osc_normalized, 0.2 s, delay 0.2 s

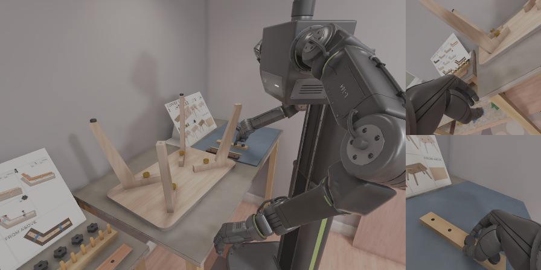R 117 -468 35, 38 -21 -90, -48 -88 0, 11, tips 13 22 104, 13 54 105, 5 37 62, -8 34 56, -18 33 50. L 301 283 61, 19 -5 -98, -93 29 -20, 13, tips 13 -27 104, 17 -52 106, 3 -52 105, -11 -52 102, -23 -54 92. Base. Camera 394 726 605, -6 -92 -39, -100 7 -1

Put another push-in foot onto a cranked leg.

[0.000, 0.000, 0.000, 0.000, 0.000, 0.000, 1.00, 0.009, 0.041, -0.011, 0.005, -0.036, -0.015, 0.000, 0.000, -0.009, 0.000, -0.003, -0.008, -0.002, 0.000, -0.008, 0.000, 0.000, 0.000, 0.000, 0.000, 0.000, 0.68, 0.000, 0.000, 0.000, 0.000, 0.000, 0.000, 0.000, 0.000, 0.000, 0.000, 0.000, 0.000, 0.000, 0.000, 0.000, 0.000, 0.000, 0.000]
